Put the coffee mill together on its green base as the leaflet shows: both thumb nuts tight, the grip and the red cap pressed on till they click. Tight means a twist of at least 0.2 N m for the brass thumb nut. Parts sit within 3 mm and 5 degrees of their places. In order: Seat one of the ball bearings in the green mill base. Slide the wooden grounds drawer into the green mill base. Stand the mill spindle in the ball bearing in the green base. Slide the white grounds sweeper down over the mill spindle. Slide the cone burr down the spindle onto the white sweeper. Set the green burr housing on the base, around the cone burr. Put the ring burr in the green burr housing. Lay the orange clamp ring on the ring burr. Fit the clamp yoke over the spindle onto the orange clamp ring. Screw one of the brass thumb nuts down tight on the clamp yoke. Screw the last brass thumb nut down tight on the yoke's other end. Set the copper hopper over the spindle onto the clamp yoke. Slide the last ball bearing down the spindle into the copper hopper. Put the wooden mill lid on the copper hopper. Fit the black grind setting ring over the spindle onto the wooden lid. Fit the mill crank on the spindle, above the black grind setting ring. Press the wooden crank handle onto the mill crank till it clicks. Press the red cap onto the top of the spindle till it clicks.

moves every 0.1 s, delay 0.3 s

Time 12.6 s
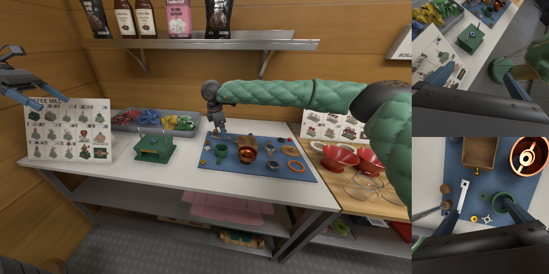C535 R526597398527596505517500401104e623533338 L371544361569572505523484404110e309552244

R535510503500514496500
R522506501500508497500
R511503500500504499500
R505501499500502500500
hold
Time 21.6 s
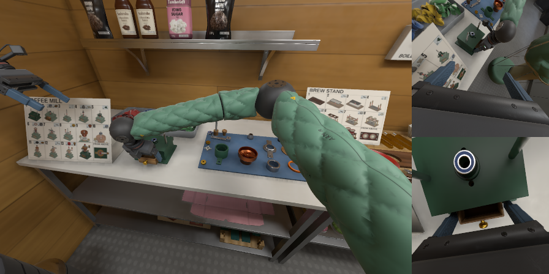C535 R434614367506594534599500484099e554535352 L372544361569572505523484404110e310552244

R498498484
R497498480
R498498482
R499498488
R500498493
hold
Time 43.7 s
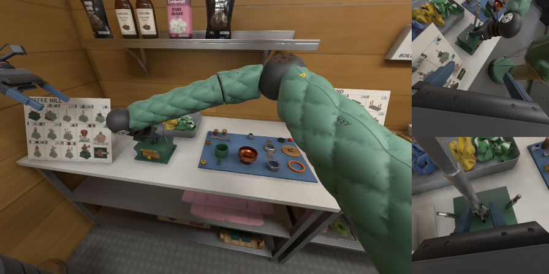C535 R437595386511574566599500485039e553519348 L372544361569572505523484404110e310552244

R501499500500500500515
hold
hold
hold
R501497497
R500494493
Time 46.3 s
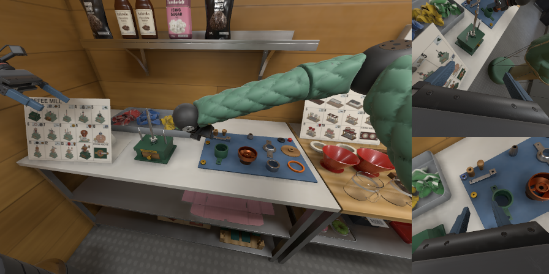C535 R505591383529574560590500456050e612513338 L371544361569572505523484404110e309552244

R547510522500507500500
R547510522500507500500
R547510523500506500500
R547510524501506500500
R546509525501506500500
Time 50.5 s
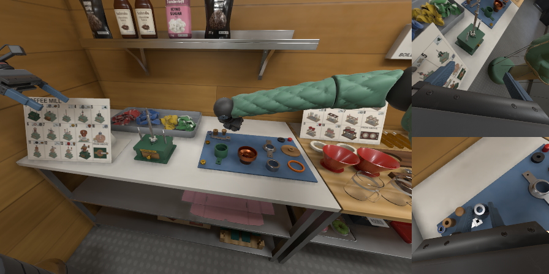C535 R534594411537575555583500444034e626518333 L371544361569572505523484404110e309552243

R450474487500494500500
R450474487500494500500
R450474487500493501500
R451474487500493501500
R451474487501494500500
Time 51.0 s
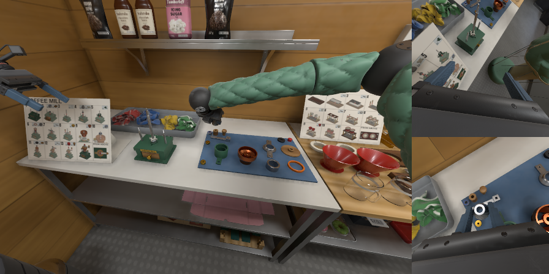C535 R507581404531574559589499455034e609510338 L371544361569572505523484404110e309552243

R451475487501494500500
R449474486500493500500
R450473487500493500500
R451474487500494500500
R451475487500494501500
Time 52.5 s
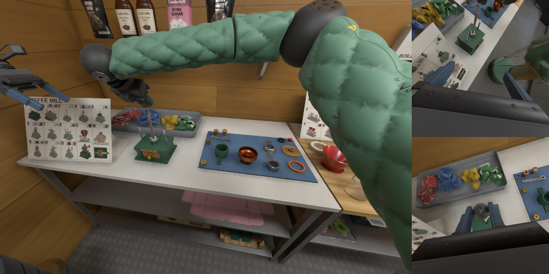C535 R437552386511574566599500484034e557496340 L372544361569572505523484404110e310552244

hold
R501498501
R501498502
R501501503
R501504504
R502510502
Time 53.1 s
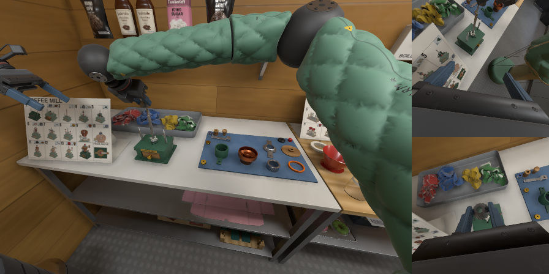C535 R437552387511575566599500484034e557496340 L372544361569572505523484404110e310552244

R501516500
R501523498
R501528497
R501533496
R500534496
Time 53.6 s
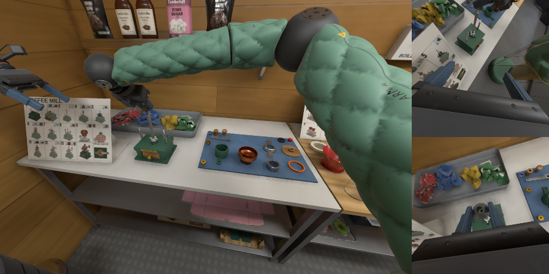C535 R437560388511575566599500484034e556500342 L372544361569572505523484404110e310552244

R500536496
R501535496
R501533496
R501531496
R501526497
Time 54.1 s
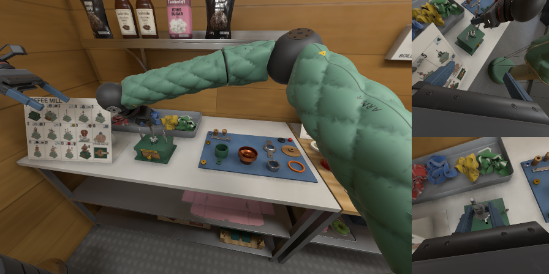C535 R437579387511574566599500484034e554508345 L372544361569572505523484404110e310552244

R501518498
R501511498
R501505498
R500501499
R500499499
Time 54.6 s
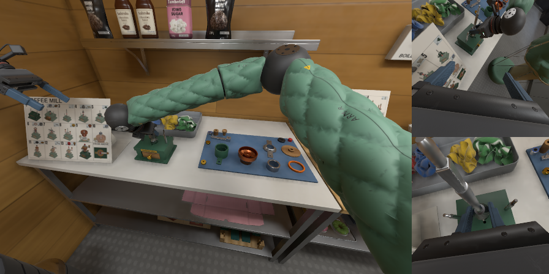C535 R437592386511575566599500484034e553514347 L372544361569572505523484404110e310552244

hold
hold
hold
R501498499500500500516
hold
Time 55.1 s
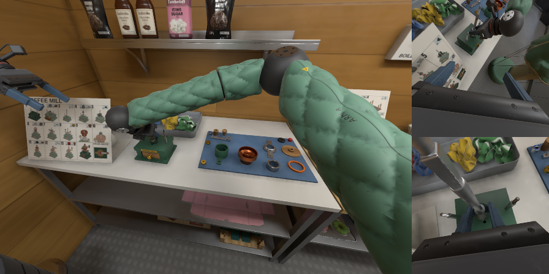C535 R437593386511575566599500484034e552515347 L372544361569572505523484404110e310552244

hold
hold
R500496496
R499493491
R498486484
R498478477
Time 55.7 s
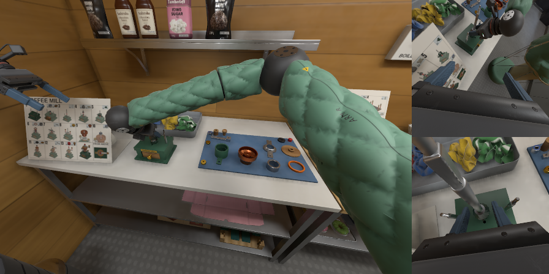C535 R437593386511575566599500484050e552515347 L372544361569572505523484404110e310552244

R500468478500501500500e496489496
R502458485500502500500e499486495
R506450493500504500500
R508445498500504500500
R510445500500505500500
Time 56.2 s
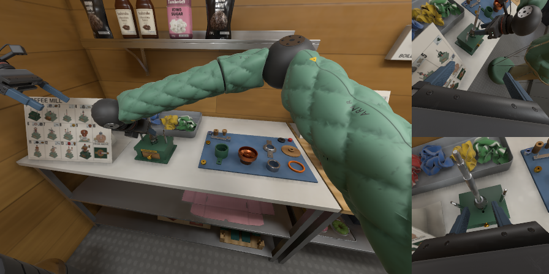C535 R436577376512574566598500482050e553507345 L372544361569572505523484404110e310552244

R514450500500508500500
R521463501500512500500
R529479502500515500500
R533496502500518500500e502492496
R536509502501520500500e499486493
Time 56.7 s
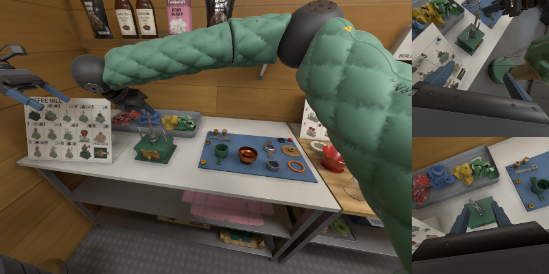C535 R443554377520575563595500470050e557495340 L372544361569572505523484404110e310552244

R536516501501520499500e496484491
R535519501500520499500e495485491
R536521501500520500534e498494496
R536521501500520500500e497494496
R536521500499520500500e496495497
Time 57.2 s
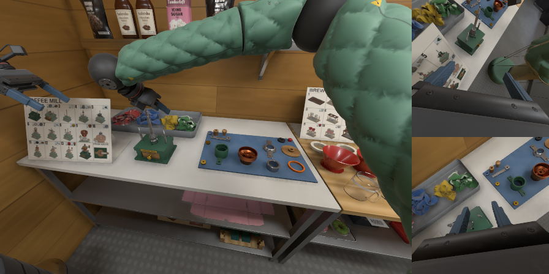C535 R461559379541574553579500439050e560486335 L372544361569572505523484404110e310552244

R534520500500520500500e499502502
R534520500500519500500e500504503
R534521500500519500500e496498499
R535520500500520500500e498501500
R535521500500521500500e504511506
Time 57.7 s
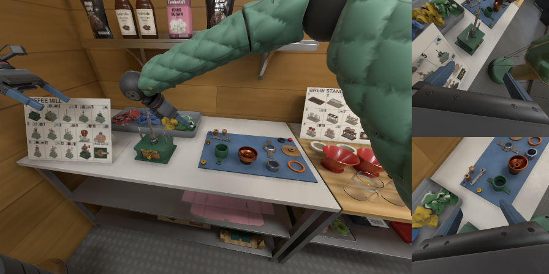C535 R479571380557574535552500415084e563483333 L372544361569572505523484404110e310552244

R534522500500520500500
R534523500500520500500
R533524500500519500500
R533525500500519500500
R532525499500519500500
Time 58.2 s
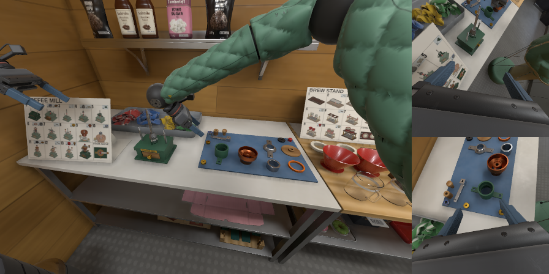C535 R497583381566574512517500402084e568486335 L372544361569572505523484404110e310552244

R531525499500519500500
R527522500500517500500
R519515500500512500500e505514507
R511507499500506500500
R505502499500503500500
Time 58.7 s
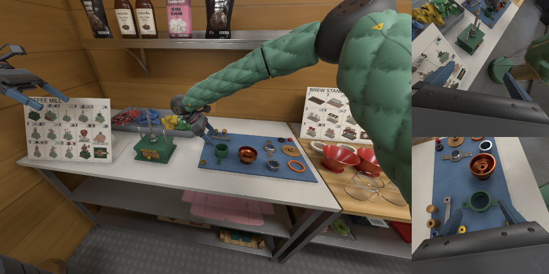C535 R513597382566574488483500401084e578496339 L371544361569572505523484404110e310552244

R503501499
hold
hold
hold
hold
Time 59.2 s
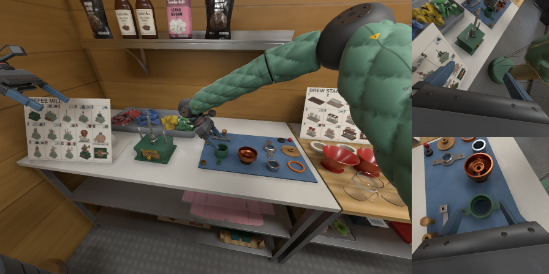C535 R516600382565574484477500403084e580497340 L371544361569572505523484404110e310552243

R503504498
R507510497
R511518496
R512521495501501501500
R509516496
R506508498
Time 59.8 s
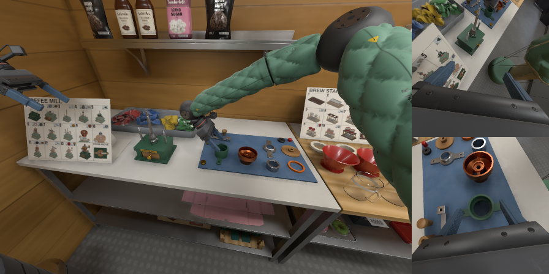C535 R519605381565574484477500403084e581500341 L371544361569572505523484404110e310552244

R503503498
hold
hold
R501499499500500500472
hold
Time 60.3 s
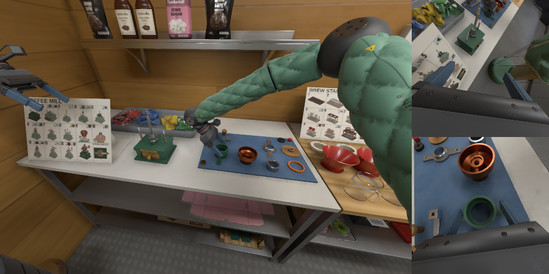C535 R522610380565575484476500403084e583502341 L371544361569572505523484404110e310552243

hold
hold
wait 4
R500492499500499500500
R498485500500498500500
R490475500500494500500e487489497
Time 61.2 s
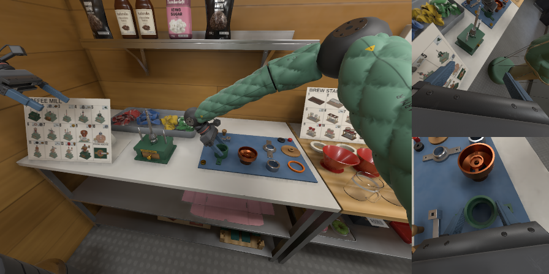C535 R522610380565574484476500403067e583502341 L371544361569572505523484404110e309552243

R482468500500490500500
R474465501500485500500
R471468502500482500500
R469469503500481500500
R469469503500482500500
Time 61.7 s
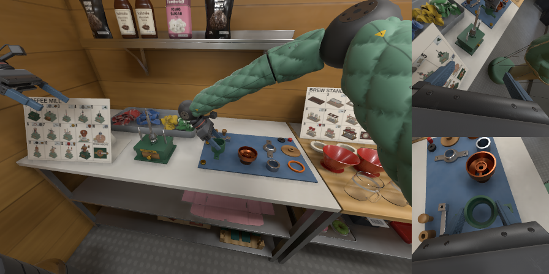C535 R514598381566575493490500400067e579494338 L371544361569572505523484404110e309552243

R468469503501481500500e474486494
R467469502501481500500
R467468501500481500500
R467467502500481500500
R467467503500481500500
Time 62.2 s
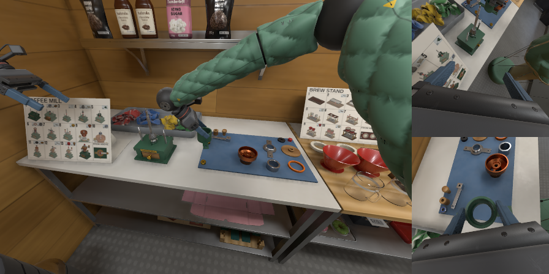C535 R497582383564575517525500403067e569485334 L371544361569572505523484404110e310552244

R468469502500481500500
R467469502500481500500
R466468502501481500500e482490494
R466468501501481500500e483491494
R466468501500481500500e485493495
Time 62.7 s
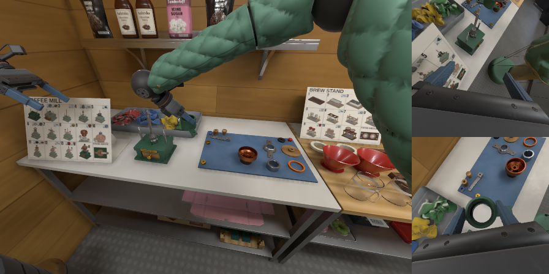C535 R479566384555575538557500418067e563478330 L372544361569572505523484404110e310552244

R465468501500480500500
R466468501500481500500
R467472501500481501500
R465476501500481501500
R465486501501481500500
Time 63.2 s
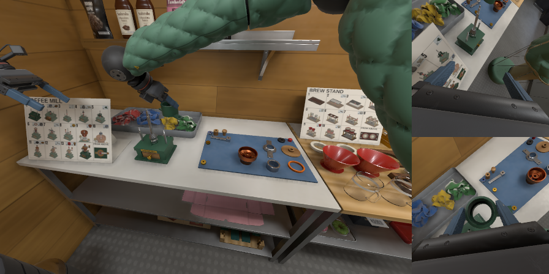C535 R460550385538574555582500443067e558473326 L372544361569572505523484404110e310552244

R466495500501481500500
R469506499500482500500
R474516499500485501500
R483530499500490501500
R492540499500495500500
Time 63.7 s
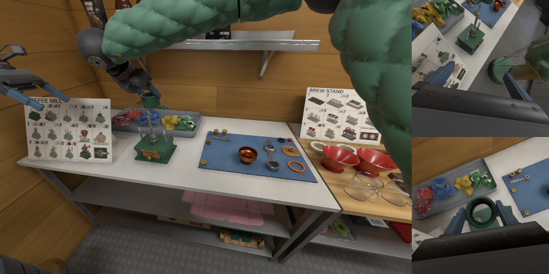C535 R442545386517575564597500474067e554475327 L372544361569572505523484404110e310552244

R498546499e485522512
R500543498
R501530498
R501516498
R502507498
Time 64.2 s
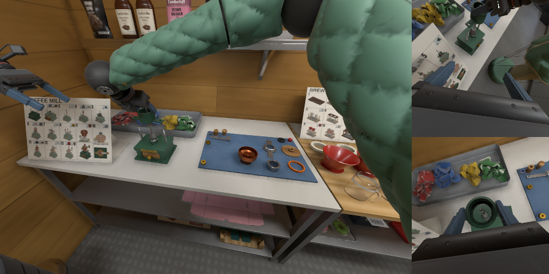C535 R436566386511575566599500484067e550483332 L372544361569572505523484404110e310552244

R502503498
R501501498
R500500499
R500500499
hold
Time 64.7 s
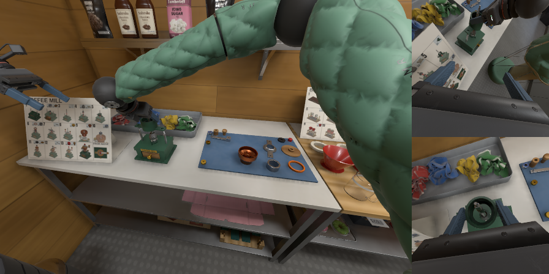C535 R437572386511575565599500484067e549486334 L372544361569572505523484404110e310552244

hold
hold
R502499499501499500500
R502502500
R501508501501498501500
R501515501
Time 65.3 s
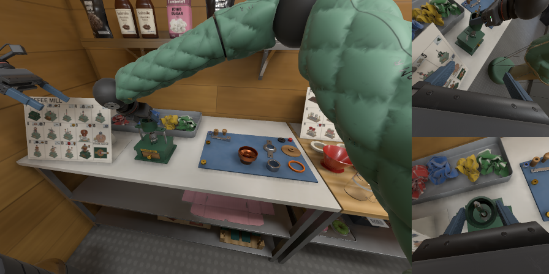C535 R437572386511575566599500484067e549486334 L372544361569572505523484404110e310552244

R502521501
R502525500
R503531498
R504534498
R503534498498501502500
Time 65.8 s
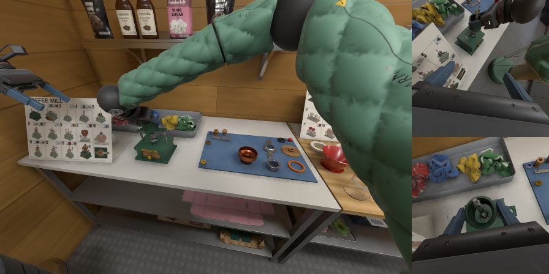C535 R436578387510573568599499487070e547488336 L372544361569572505523484404110e310552245

R503540497
R500499500500500501500
hold
R501498501
hold
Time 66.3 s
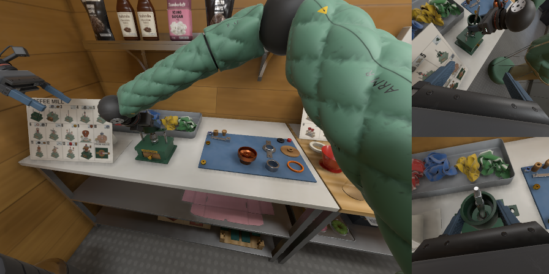C535 R436581388515569571599489490068e541488335 L372545362569572505523484404110e310552246

hold
R500497496
R499499497
hold
hold
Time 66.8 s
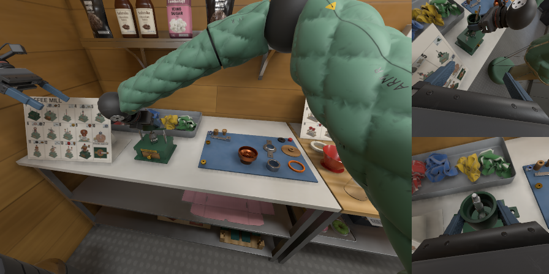C535 R436580388511571569599495489068e545488335 L372544361569572505523485404110e310552244

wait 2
R500498498
R500497498502500502500
R500495498506499502500
R500494498508499503500
R500493498510498503500
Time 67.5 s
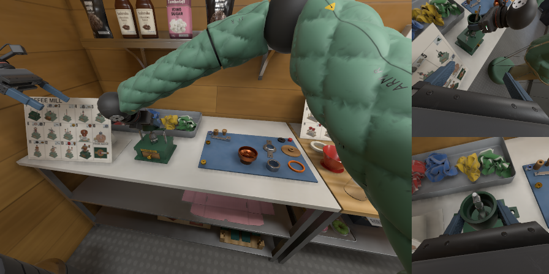C535 R436580388511571569599496488067e545488335 L372544361569572505523484404110e310552244

R501493498511498502500
R501493497512498502500
R501493497511497502500
R501495498509498502500
R501496498507499502500
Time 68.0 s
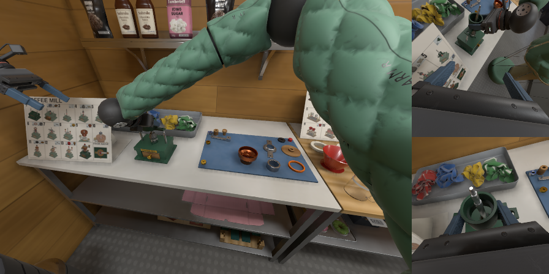C535 R436578387506559580600502491067e544484332 L372544361569572505523484404110e310552244

R500497498504499501500
R501497499502499500500
R501498499
R501498498501500500500
hold
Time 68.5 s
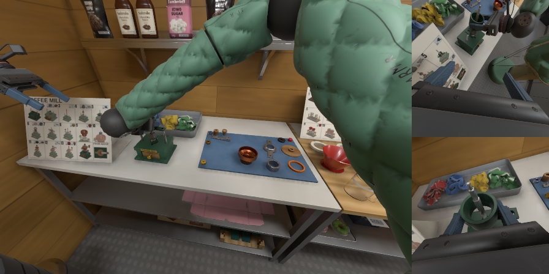C535 R436576387502549587600505495067e543483331 L372544361569572505523484404110e310552244

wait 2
R501498499
R502498499500499499500
R502498499500499498500
R502498499500499498500
R501499499
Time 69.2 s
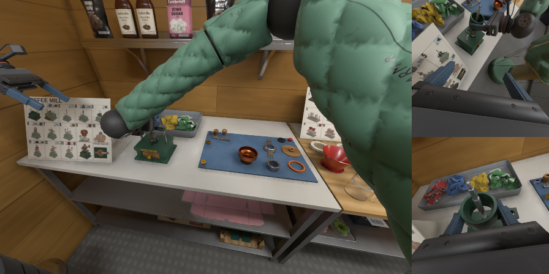C535 R436576387502548588600505495067e543482331 L372544361569572505523484404110e310552244

R501501499
R501503499
R501505499
R501504498
R501502498
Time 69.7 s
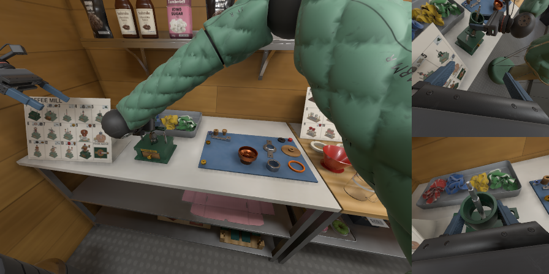C535 R436577387502548588600503497067e543483331 L372544361569572505523484404110e310552244

R501500499
R501499499
hold
hold
R501499498
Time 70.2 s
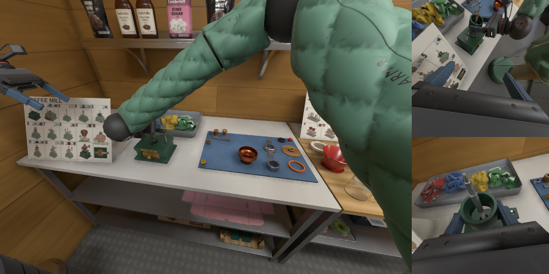C535 R437580387502548588600503497067e542484332 L372544361569572505523484404110e310552244

R501501498
R501504499500500499500
R501506499
R500507498
R500506498
R501505498e497513508
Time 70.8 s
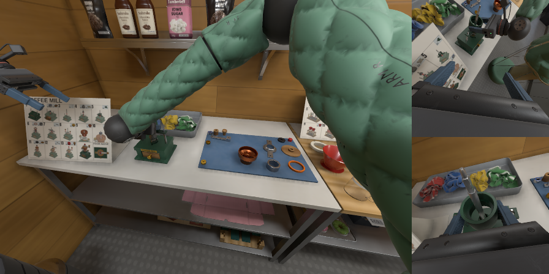C535 R437582387502548587600502496067e541485332 L372544361569572505523484404110e310552244

R501506499e502518512
Re502517510
hold
hold
hold
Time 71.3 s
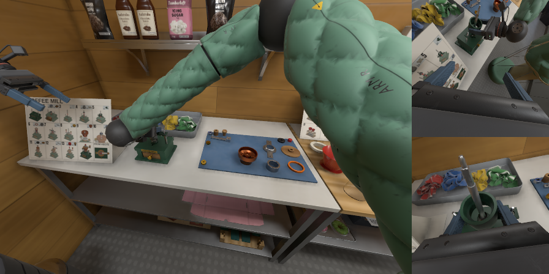C535 R436584387503548588600499497067e541488334 L372545361569572505523484404110e310552245

R501502499497500504500
R501501499494500504500
R501500499
R501500499
R501500499500499502500
hold
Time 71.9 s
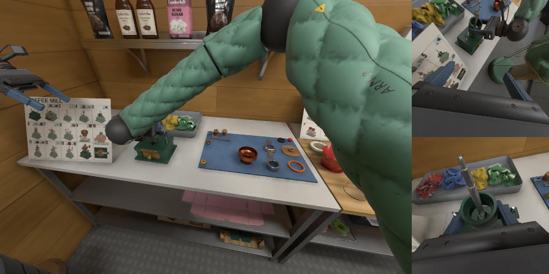C535 R436584387502552585600500497067e543489335 L372544361569572505523484404110e310552244

R501500500499499502500
hold
R501500500500499502500
R501501500
R501500498501500502500
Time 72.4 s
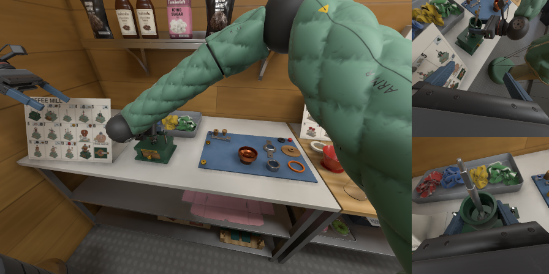C535 R436584387501553585600501498067e544489335 L372544361569572505523484404110e310552244

R501500498501501502500
R501500498
R501499498500501501500
hold
hold
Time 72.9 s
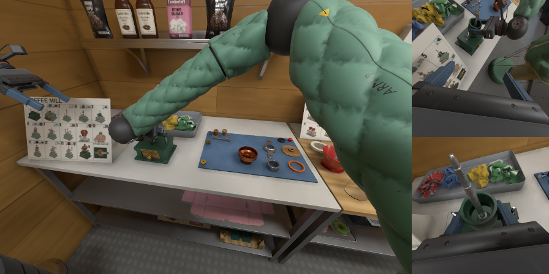C535 R436585387499552585600504499067e545490336 L372544361569572505523484404110e310552244

R501502498
R501508498
R500515498
R500519498
R501519498
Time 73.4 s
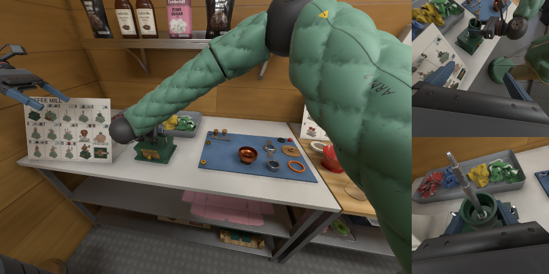C535 R437587387499552585600505499067e545491336 L372544361569572505523484404110e310552244

R501515498
R501509498e495516507
R501504498e499518509
Re499515507
hold
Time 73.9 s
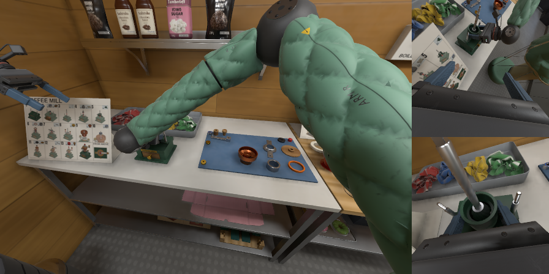C535 R437596387499552585600505499067e543497339 L372544361569572505523484404110e310552244

hold
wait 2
R501500498500501502514
R501499498500501502510
hold
R501499499499500501500
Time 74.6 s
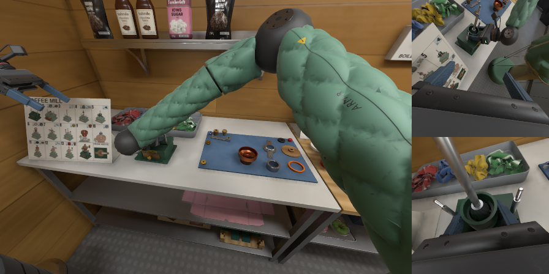C535 R436597387499552585600503499067e543499340 L372544361569572505523484404110e310552244

R501498498
R501495494
R501491488
R501484480
R503477474500501500500
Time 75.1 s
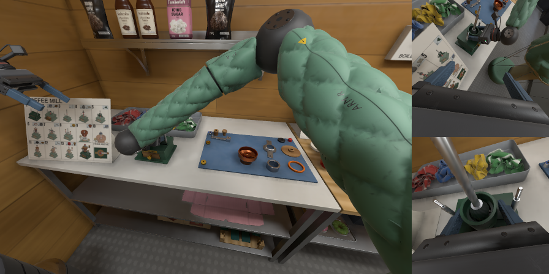C535 R437597387499552585600504499077e544499340 L372544361569572505523484404110e310552244

R507467478500502500500
R512460486500503500500
R517452492499503500500
R519450495499504500500
R522452496499504500500
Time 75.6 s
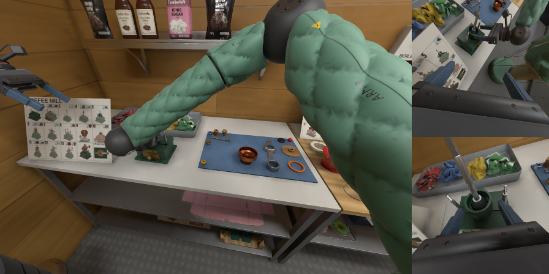C535 R439586377500552585600504497077e548489336 L372544361569572505523484404110e310552244

R525457496498505500500
R535473495498507500500
R544492493498509500500
R551506493497511500500
R554512492497511500500
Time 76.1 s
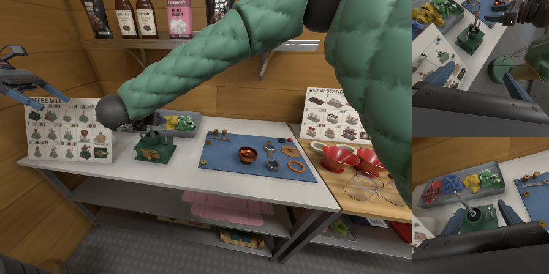C535 R450562375507555583599504489077e563477330 L372544361569572505523484404110e310552244

R556516491497511501500
R556517491497512501493
R555516491496512500500
R554516491496511500500e528506498
R553516491497511501500
